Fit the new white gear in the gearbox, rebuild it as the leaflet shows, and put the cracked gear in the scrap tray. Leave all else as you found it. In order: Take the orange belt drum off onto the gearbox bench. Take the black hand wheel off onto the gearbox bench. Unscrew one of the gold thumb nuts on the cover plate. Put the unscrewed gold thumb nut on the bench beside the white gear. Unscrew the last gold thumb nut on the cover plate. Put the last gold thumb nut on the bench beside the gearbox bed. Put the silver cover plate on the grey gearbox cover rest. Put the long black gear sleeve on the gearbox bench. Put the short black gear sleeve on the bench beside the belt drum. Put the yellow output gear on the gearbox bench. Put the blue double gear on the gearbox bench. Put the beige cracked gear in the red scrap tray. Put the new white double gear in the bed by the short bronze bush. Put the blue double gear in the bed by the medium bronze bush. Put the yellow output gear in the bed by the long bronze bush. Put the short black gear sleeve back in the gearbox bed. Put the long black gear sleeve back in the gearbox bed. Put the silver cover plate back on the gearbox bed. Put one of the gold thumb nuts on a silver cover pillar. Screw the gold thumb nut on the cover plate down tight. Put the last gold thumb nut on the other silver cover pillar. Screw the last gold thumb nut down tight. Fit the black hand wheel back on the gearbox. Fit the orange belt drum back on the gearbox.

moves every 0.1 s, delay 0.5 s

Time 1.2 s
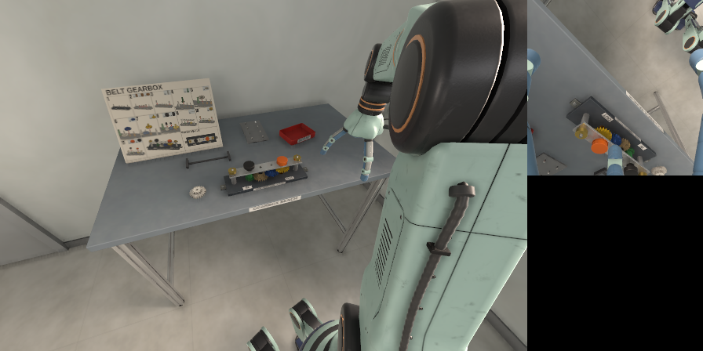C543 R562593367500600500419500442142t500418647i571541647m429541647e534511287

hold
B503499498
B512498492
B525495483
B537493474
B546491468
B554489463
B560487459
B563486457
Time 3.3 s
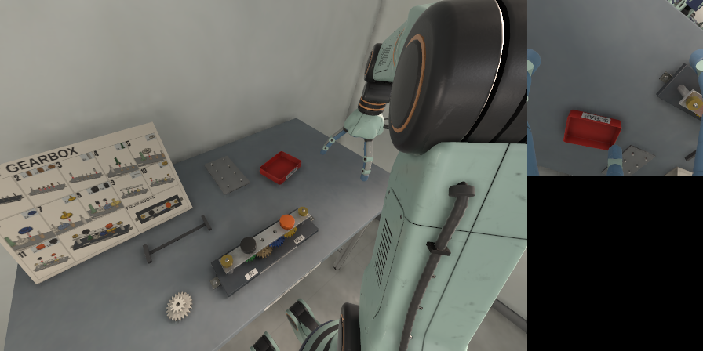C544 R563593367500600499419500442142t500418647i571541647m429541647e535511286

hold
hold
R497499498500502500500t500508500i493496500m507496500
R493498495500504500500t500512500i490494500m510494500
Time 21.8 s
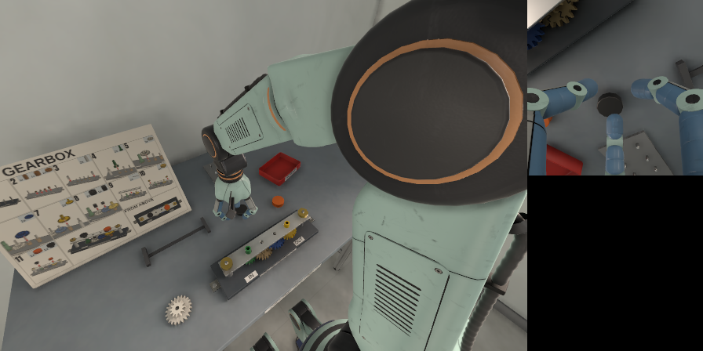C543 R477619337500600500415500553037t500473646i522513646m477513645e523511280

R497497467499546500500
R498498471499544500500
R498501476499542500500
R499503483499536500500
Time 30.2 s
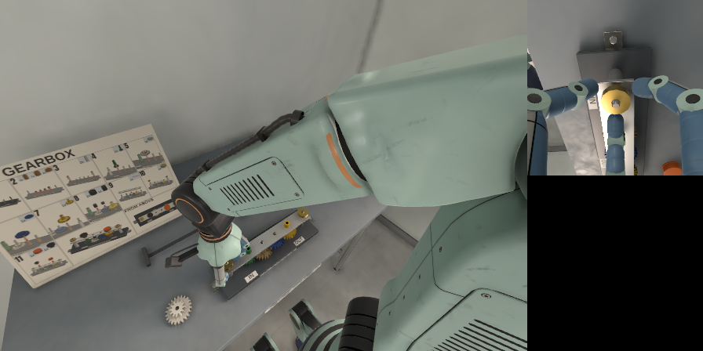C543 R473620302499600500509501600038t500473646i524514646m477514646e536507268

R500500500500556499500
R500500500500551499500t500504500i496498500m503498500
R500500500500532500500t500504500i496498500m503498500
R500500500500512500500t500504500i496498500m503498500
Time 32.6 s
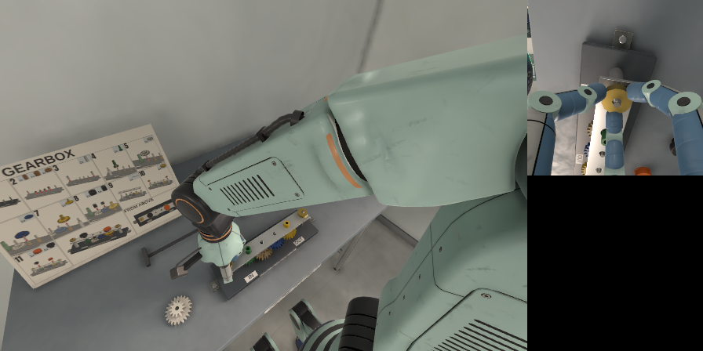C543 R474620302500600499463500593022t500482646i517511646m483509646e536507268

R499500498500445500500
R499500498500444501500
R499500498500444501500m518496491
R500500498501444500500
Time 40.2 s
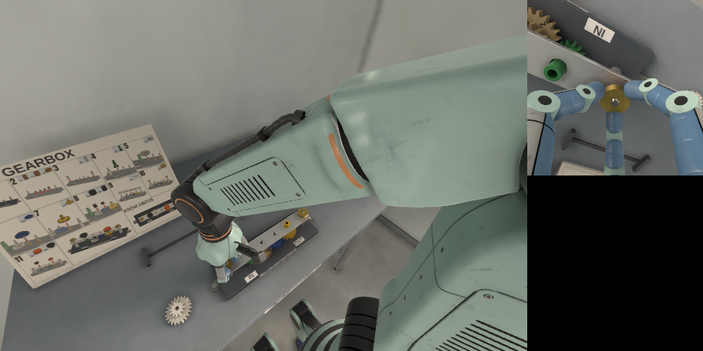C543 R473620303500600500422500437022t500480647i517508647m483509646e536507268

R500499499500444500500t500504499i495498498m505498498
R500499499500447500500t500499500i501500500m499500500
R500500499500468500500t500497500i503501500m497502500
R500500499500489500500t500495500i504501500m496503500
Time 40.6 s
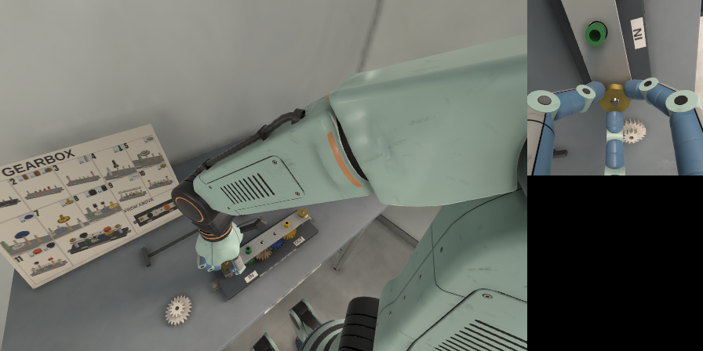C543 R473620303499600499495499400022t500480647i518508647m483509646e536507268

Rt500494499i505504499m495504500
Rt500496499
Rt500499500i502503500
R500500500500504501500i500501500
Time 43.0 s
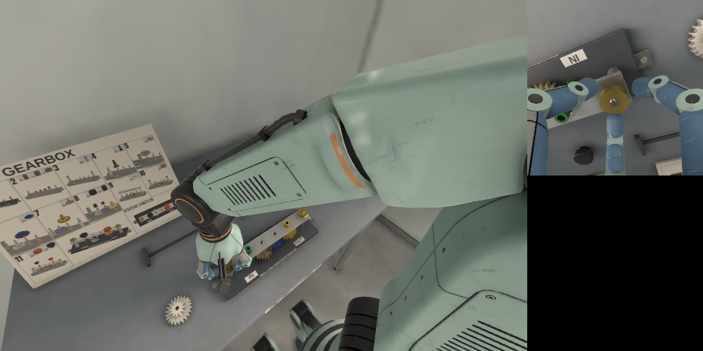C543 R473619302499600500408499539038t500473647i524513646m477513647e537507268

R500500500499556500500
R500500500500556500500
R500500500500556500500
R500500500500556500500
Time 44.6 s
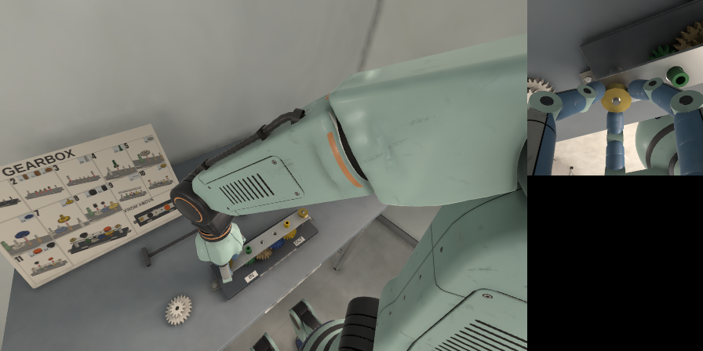C543 R473619303500600500596500474026t500481648i520511647m482511647e536507268

R500499500501445501500t500512494i487489493m513492493
R500500500501444501500t500514494i486488492m515491492
R500500500500444500500i485488492
R500500500500444500500
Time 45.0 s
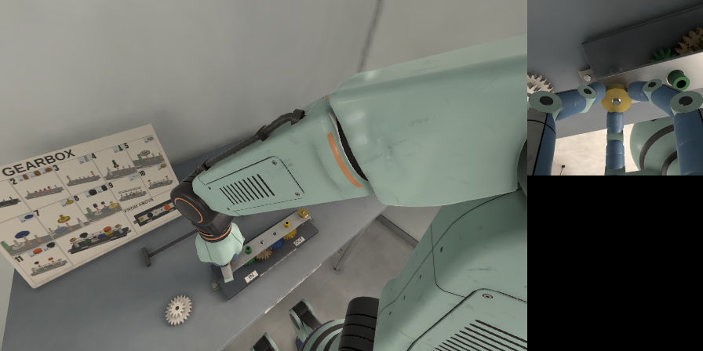C543 R473619302500600500599500488023t500481647i518512646m483510646e536507268

R499500500500444500500
R499499500501444500500
R499500500501444500500
R499500500500445500500i486487492
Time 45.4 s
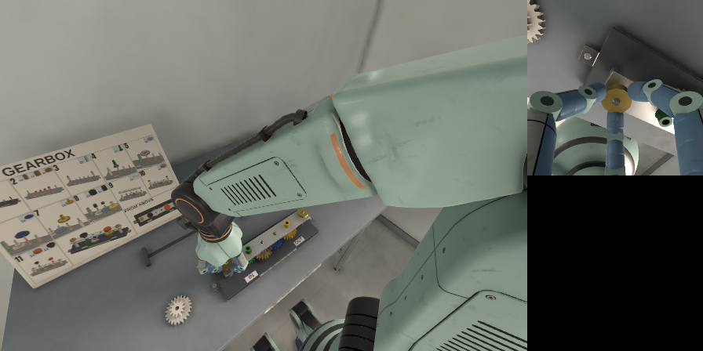C543 R473620302499600500577501564023t500482647i518512646m483510646e537507268

R499500500500445500500
R499500500500444501500
R499499500500444501500
R499500499500445500500t500514493i487487492m516492491
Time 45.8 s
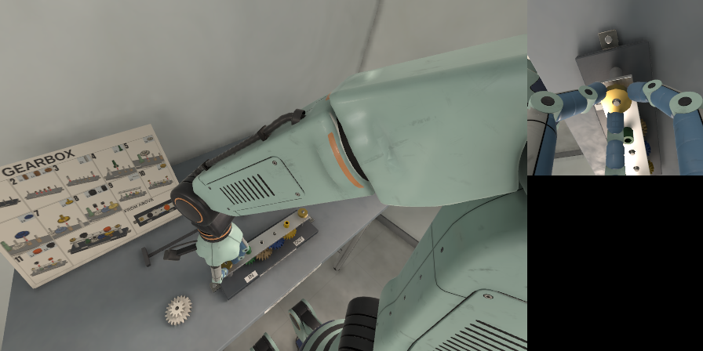C543 R474619302500600500503500600023t500482647i517512646m483510646e536507268

R499500499501444500500
R499500499501445500500
R499500499500444500500
R499500499500445500500
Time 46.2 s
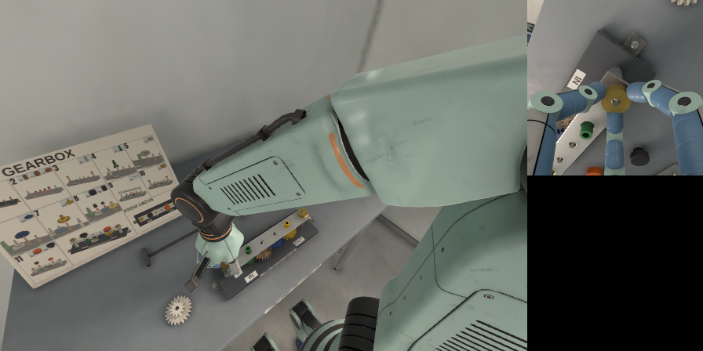C543 R474619303500600500428500570023t500482647i517512646m483510646e536507268

R500500499500445501500
R500499498500445501500
R500500498501445500500
R500500499501444500500i487487492m515492492
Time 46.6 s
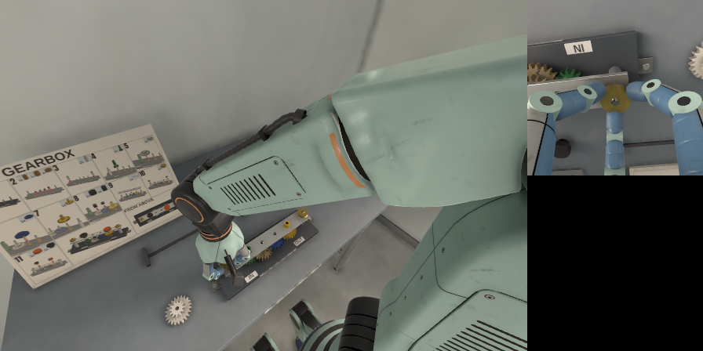C543 R474619303500600500400500494023t500481647i517511646m483509646e536507268

R500499499500444500500
R500500499500444500500
R500500499500444500500t500512495i490491494m511494495
R501499499500444500500t500504498i496497498m503498498
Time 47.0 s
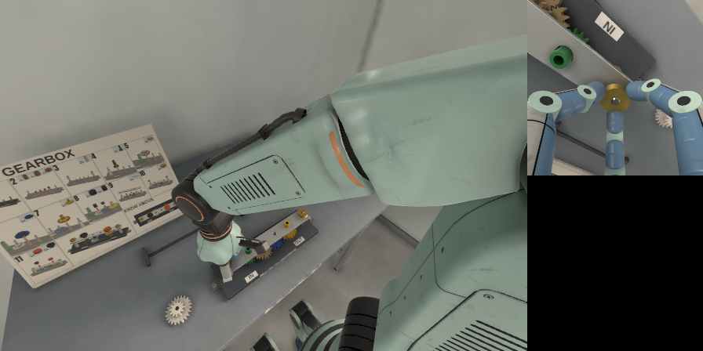C543 R473619303499600499437499422023t500481647i518510646m483509646e536507268

R501500500500448501500t500499500i500501500m499500500
R500500500500468501500t500497500i502501500m497501500
R500500500500488500500t500495500i504502500m496503500
R500500500t500493499i506502499m494504500
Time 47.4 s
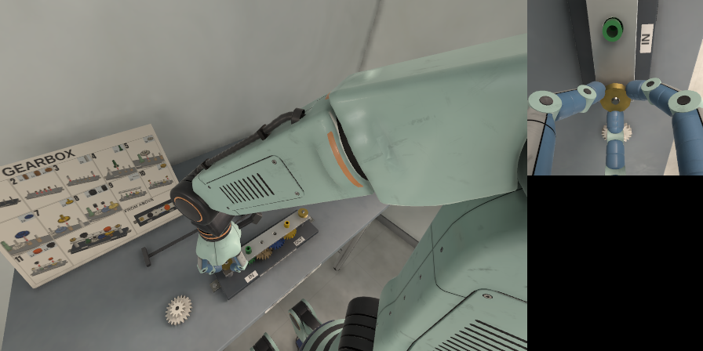C543 R473619303500600500515500401023t500481647i518510646m484510646e536507268

R500500500500500500500t500495500i504502500m496503501
R500500500500504500500t500498500i501501500
R500500500500523500500
R500500500500544500500
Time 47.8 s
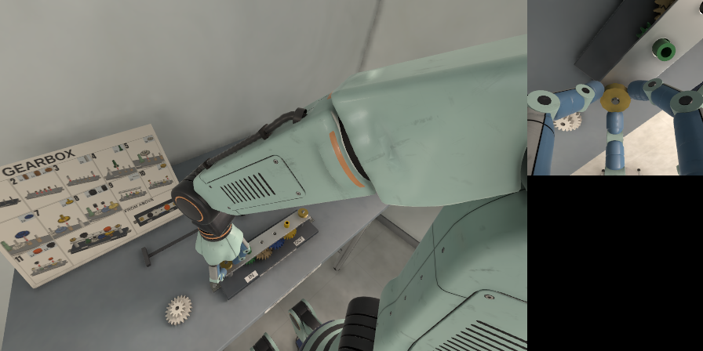C543 R473619303499600499575500434027t500478647i520512647m482510646e536507268

R500500500500554500500
R500500500500556500500
R500500500499556500500
R500500500499555500500
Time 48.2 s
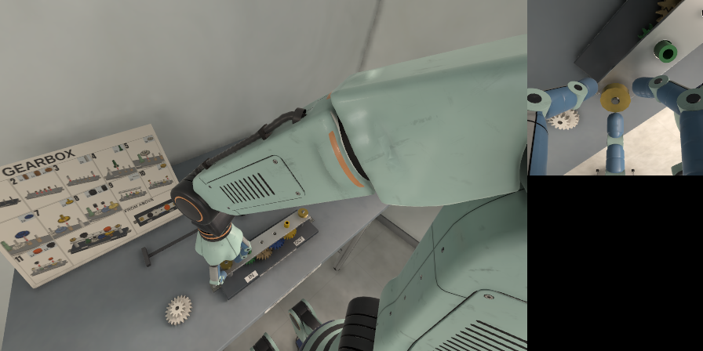C543 R473619303500600499575500433038t500472647i524514646m477514647e536507268

R500500500499556499500
R500500500500555499500
R500500500500555500500
R500500500499555500500
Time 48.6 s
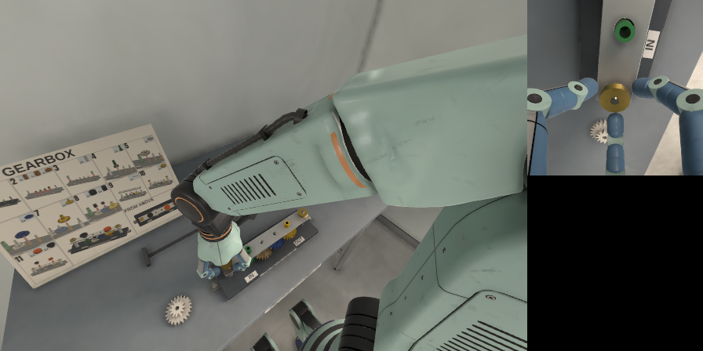C543 R473619303499600500511500401038t500473647i524514646m477514647e537507268

R500500500499556500500
R500500500500556500500
R500500500500556500500
R500500500499556500500
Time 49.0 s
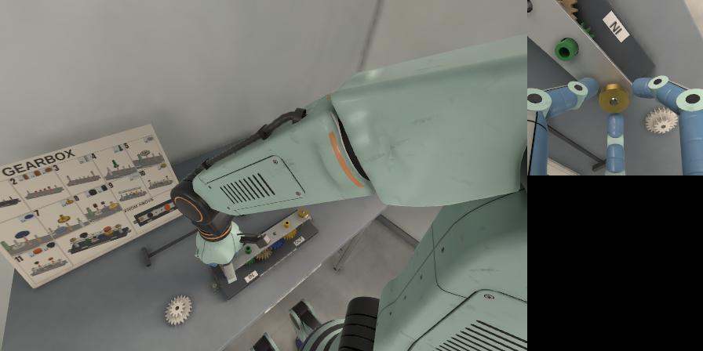C543 R473619303500600500434500425038t500473647i523514646m477514647e537507268

R500500500499556500500
R500500500499556500500
R500500500500556500500
R500500500500555500500
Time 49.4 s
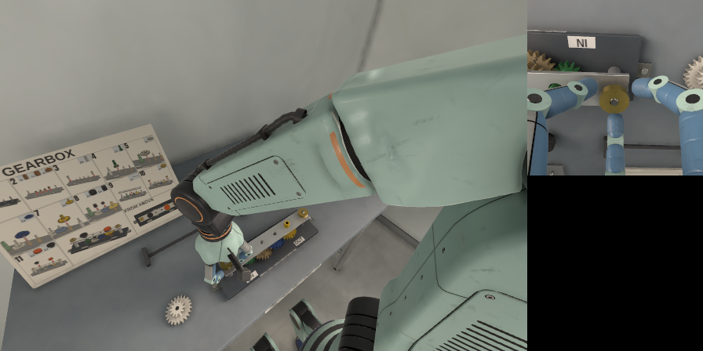C543 R474619303500600500400500498038t500473647i523514646m477514647e537507268

R500500500499556500500
R500500500499555500500
R500500500500555500500
R500500500500555500500
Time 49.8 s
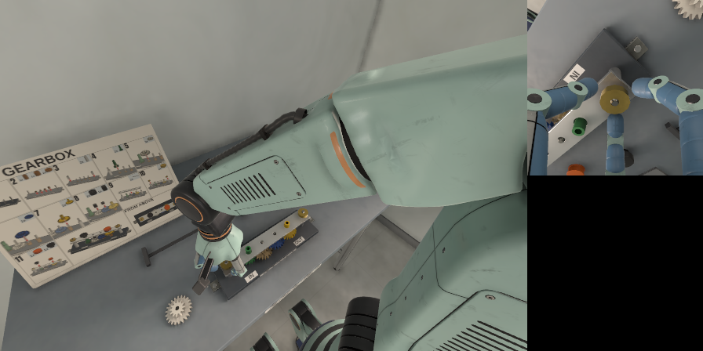C543 R473619303499600499432500574038t500473647i523514646m477514647e537507268

R500500500499556500500
R500500500499555500500
R500500500500556499500
R500500500500556499500t500506500i496498501m504497500
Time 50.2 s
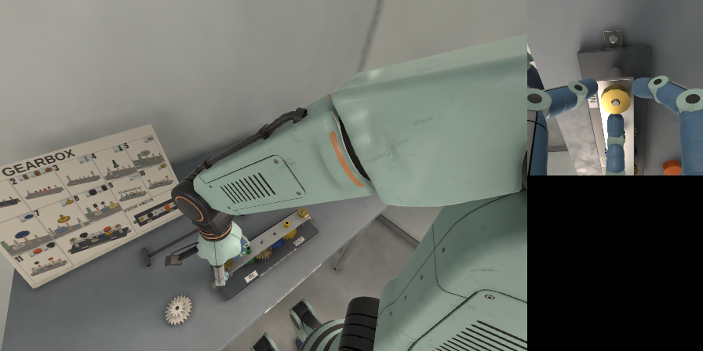C543 R473619303499600499509501600038t500473647i523514646m477514647e537507268

R500500500500556500500
R500500500500552500500t500506500i496497500m505497500
R500500500500532500500t500506500i495497500m505497500
R500500500500511500500t500506500i495497500m505497500
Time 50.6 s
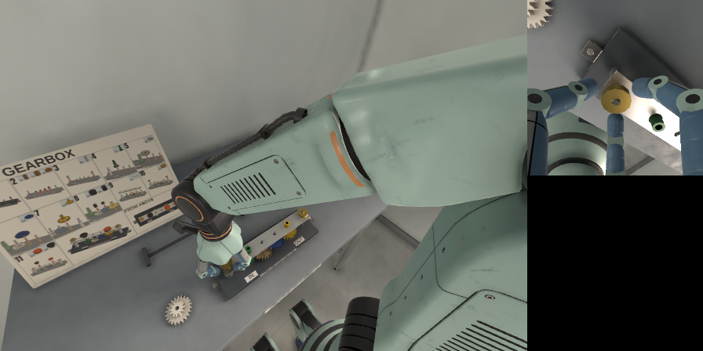C543 R473619303499600499579501561038t500473647i523514646m477514647e537507268

Rt500502499i498499499m501499499
Rt500506497i492496496m507496496
R500500500500496500500t500511494i486492492m513492492
R500500500500478500500t500515493i483490490m517490490
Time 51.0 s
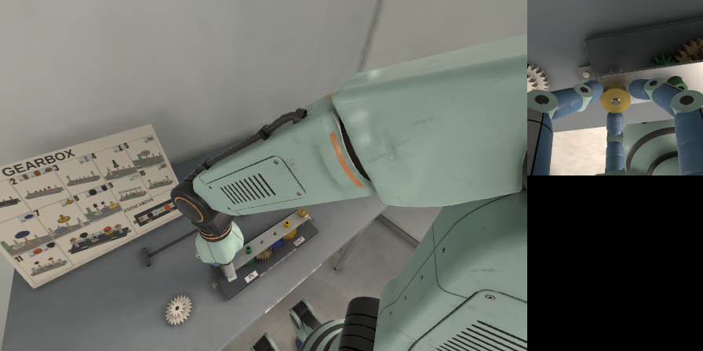C543 R473619303500600500599500483028t500478647i520512647m481511647e537507268

R500500500500458500500
R500499500500449500500t500513494i484490491m517492492
R500499500500447500500
R500499500500447501500
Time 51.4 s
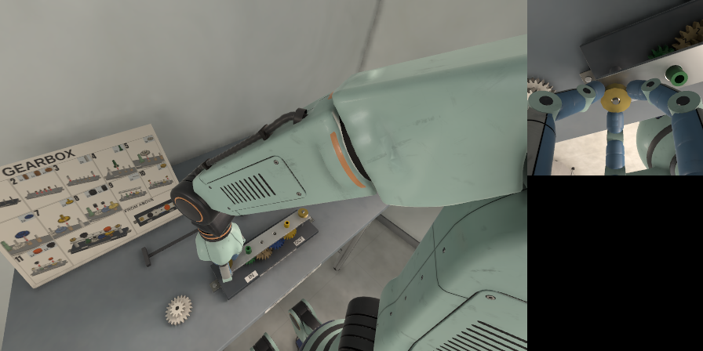C543 R473619303500600500596500473024t500480647i518510647m482510647e537507268

R500499500500446501500
R500499500501446500500
R500499500501447500500i485488491m518493491
R499499500500447500500
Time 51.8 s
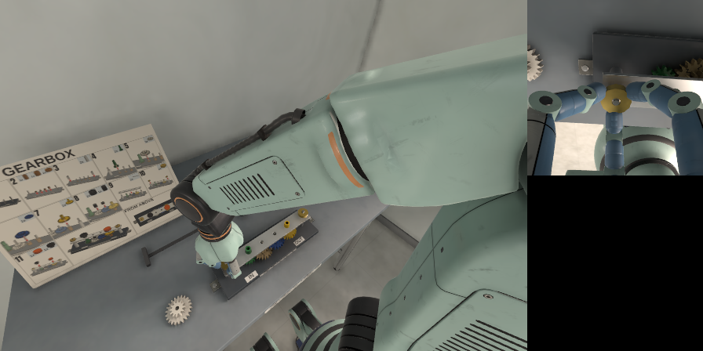C543 R473619303500600500597500525022t500481646i517511646m483509646e536507268

R499499500500447500500
R499499500500446501500
R499499500500447501500
R499499500501447500500
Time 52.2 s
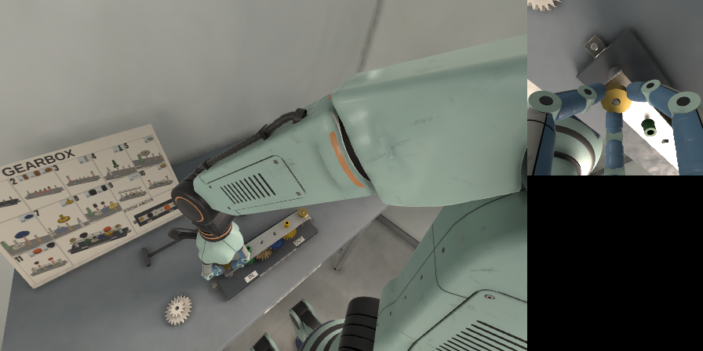C543 R474619303500600500550500587022t500482646i517511646m483509646e537507268

R499499499501447500500
R499499499500447500500
R499499499500446500500
R499499499500447500500
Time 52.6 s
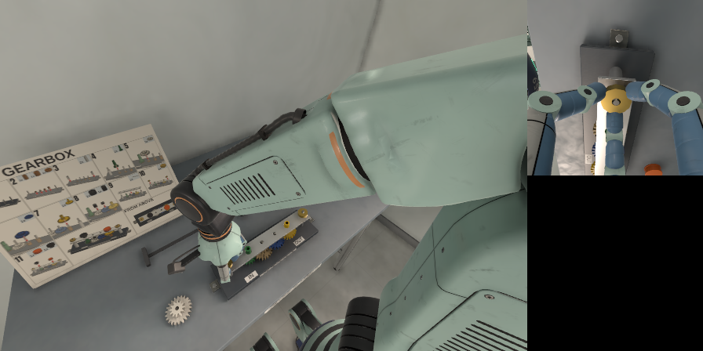C543 R474619303500600499473500596022t500482646i517510646m483509646e537507268

R499499499500447500500
R499499499500446500500
R499499498500447501500
R499500498500447501500
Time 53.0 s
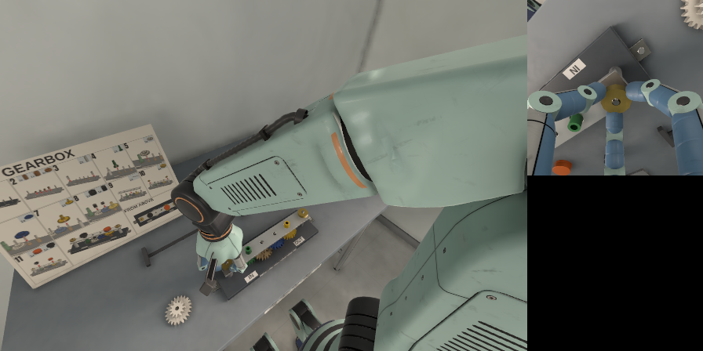C543 R474619303500600500412500548022t500481646i517510646m483509646e537507268

R500500498500447500500m517494492
R500500499501446500500
R500499499501446500500
R501499499500446500500
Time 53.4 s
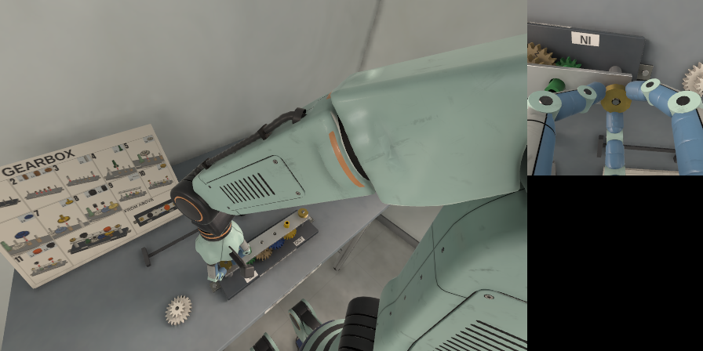C543 R474619303500600500405500470022t500481646i518510646m483509646e536507268

R501499499500447500500
R500499499500447500500
R501499499501450500500i483491491m515492492
R501500500501468500500
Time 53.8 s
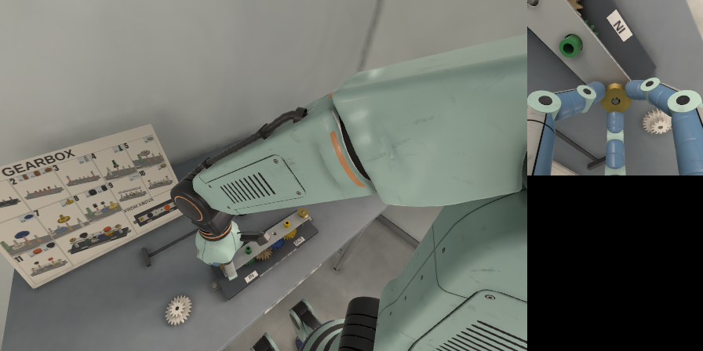C543 R473619303499600500455500411022t500481646i518509646m484510646e537507268

R500500500500489500500
hold
Rt500512495i485493493m512494494
R501498500t500510496i487494494m509495496
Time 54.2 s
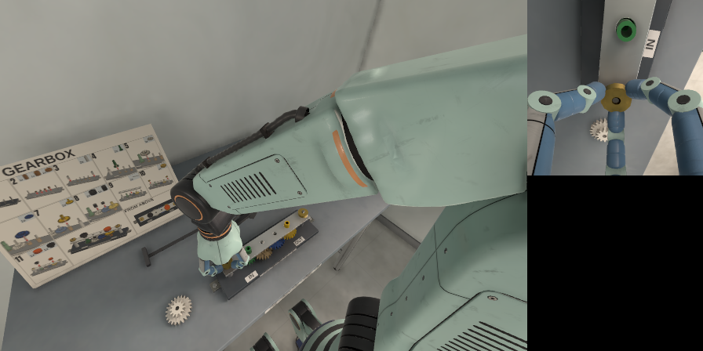C543 R473618303499600499532500405022t500481646i519509646m485510646e537507268

R501491500
R500485499500502500500
R495486499500515500500i486493493m512494494
R488491499500530500500i487493494m511495495
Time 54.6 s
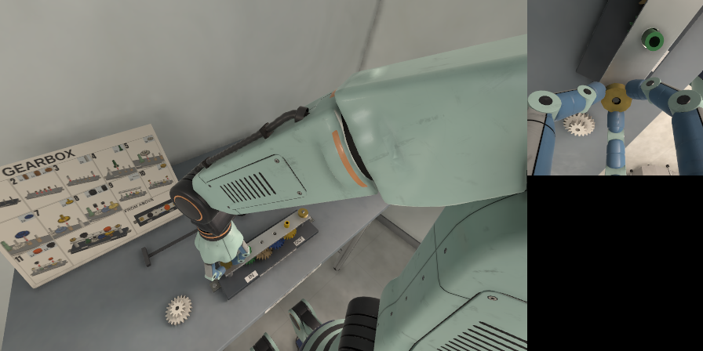C543 R473618303499600500557500418022t500481646i519509646m485510646e537507268

R481498499499538500500m512494494
R477503498499540500500t500511495i485491492m513493493
R474507498499541499500t500512494i483490491m515492492
R472510498499541500500t500513494i482490491
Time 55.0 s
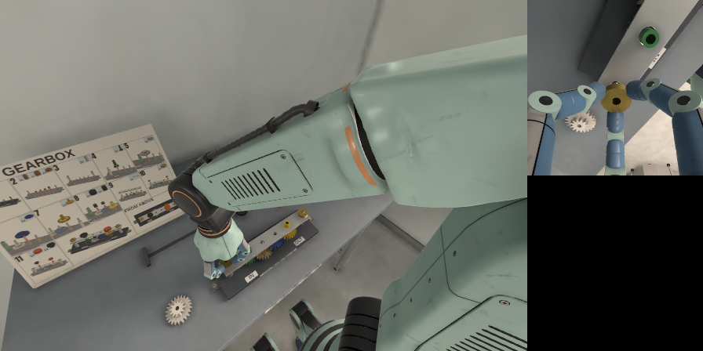C543 R473615302499600500556500417023t500481647i518510646m484510646e539507267

R471512498500542500500
R471512497500542500500
R470513497500542500500
R470515497500541501500
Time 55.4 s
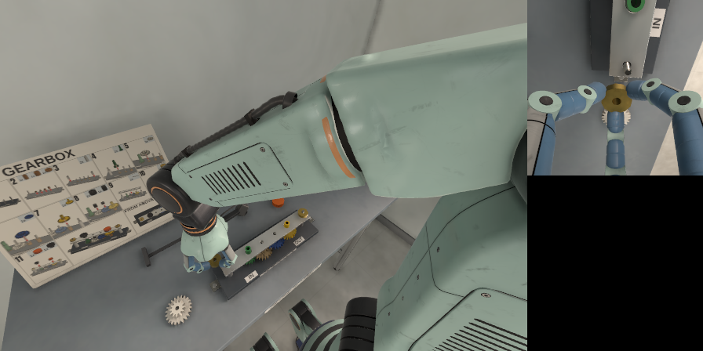C543 R466614302499600500508500400023t500481646i518510647m484510646e535507270

R470516498500542501500
R471516498499542501500
R472517498499542500500
R474518497500541500500
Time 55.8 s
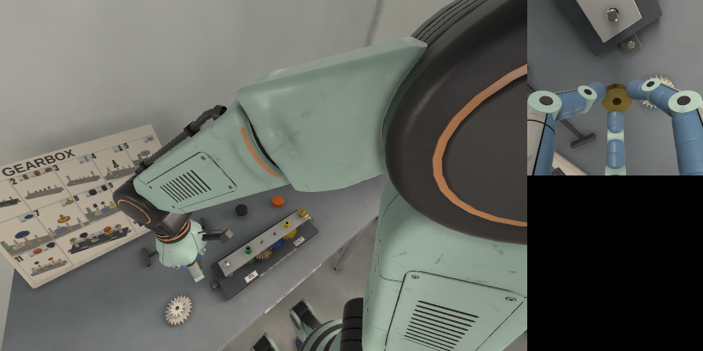C543 R454618301500600500448500415022t500482646i518510647m484510646e523510275

R477519497500541501500
R481518499500539501500
R488516500500529500500
R495512500500516500500
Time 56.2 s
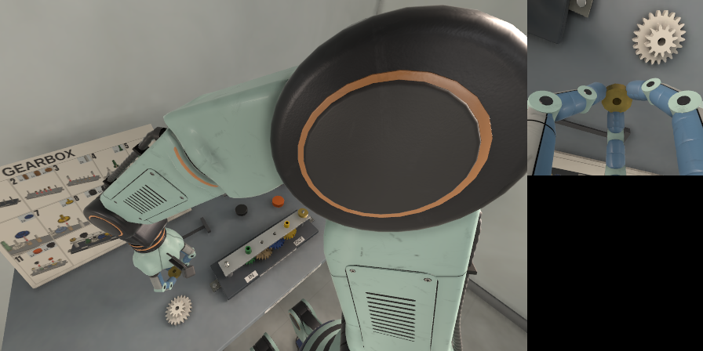C543 R441625301500600500408500462022t500482646i518510647m484510646e510514280

R499507499500507501500
Rt501510495i484492492m512493494
R500501500t501508496i487493493m510494495
Ri486493493
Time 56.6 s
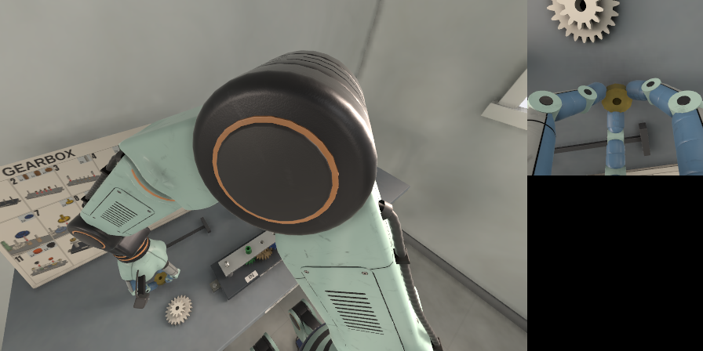C543 R430633300500600500402500521022t500482646i518510647m484510646e499519282

Rm510495495
Ri487493494m511495495
Rt500507498i490494496m508496497
Rt500502499i497498499m503499499
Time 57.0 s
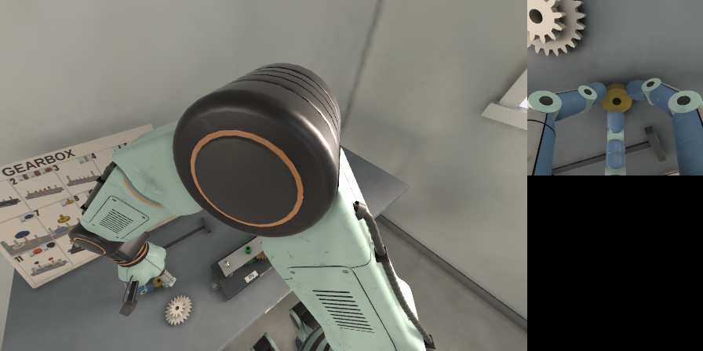C543 R429637300500600500407500536022t500482646i518510647m484510646e496521283

Rt500499500i501500500m499500500
Rt500497500i502502500m497501500
Rt500495500i504502500m496502500
Rt500492500i506504500m493504500
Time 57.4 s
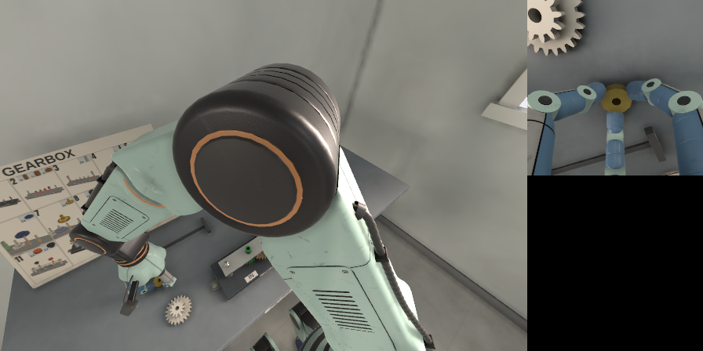C543 R429637300499600500406500535023t500481646i518510646m483510646e496521283

Rt500494500i504502500m495503500
hold
hold
hold
R500498500
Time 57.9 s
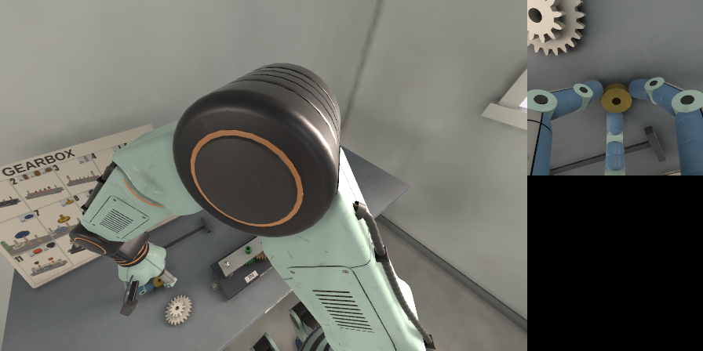C543 R429637300499600500406500535031t500476647i522512647m480511647e496521283

R501491500
R502482500500502500500
R508476503500514500500
R517474508500527500500
R530476513499536500500
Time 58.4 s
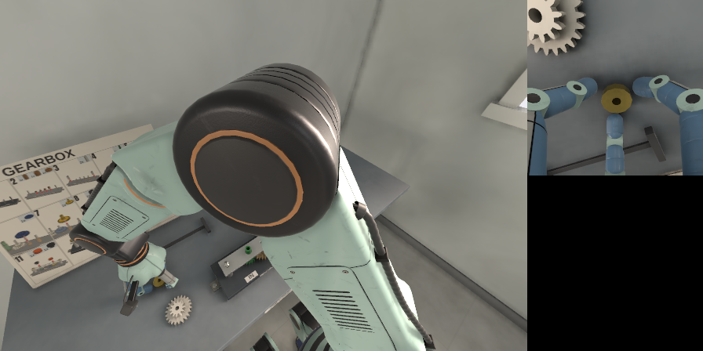C543 R429637300500600500406500535040t500472647i525514647m476514647e496521283

R540479517499540499500
R545483519500540499500
R546486520500539499500
R547489521500538499500
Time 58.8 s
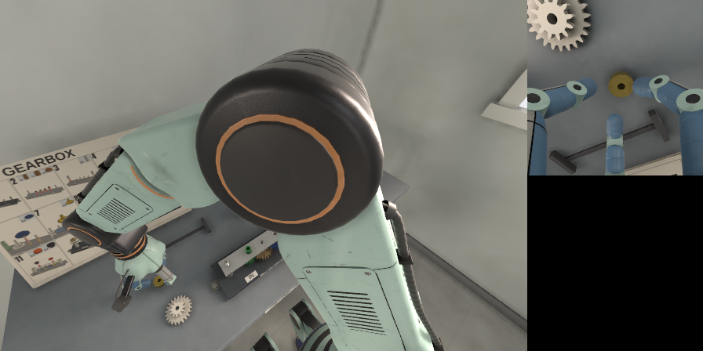C543 R432629301499600500412499548040t500472647i525514647m476514647e501518282

R548490521500537499500
R549492521500536499500
R548493521500535499500
R549494521500536499500
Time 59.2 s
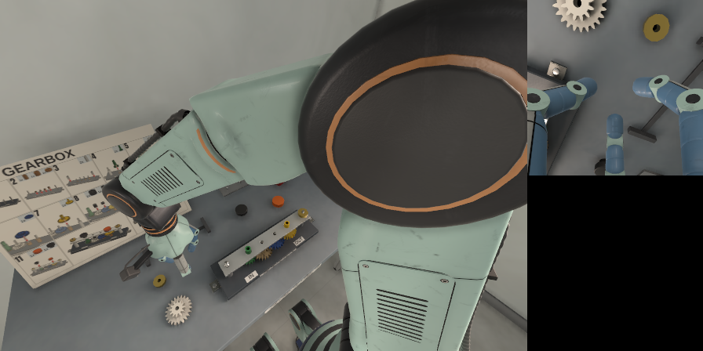C543 R449620308499600500454500589040t500472647i525514647m476514647e515512279

R548495521500536499500
R549495521500536498500
R549496522500536498500
R549497522500537499500
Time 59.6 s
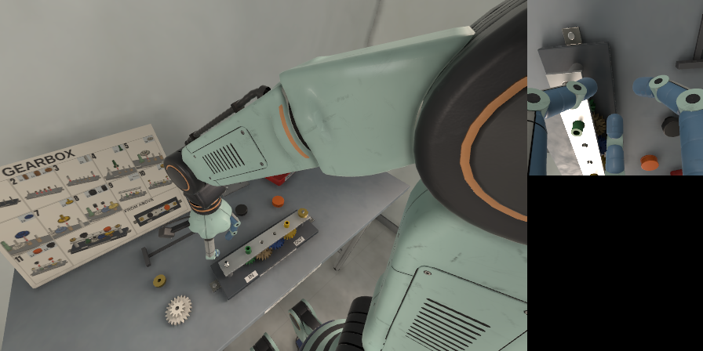C543 R470616316499600499507501600040t500472647i525514647m476514647e529508273

R549498522500538499500
R548499521500539498500
R546500521500539498500
R540501518501536498500
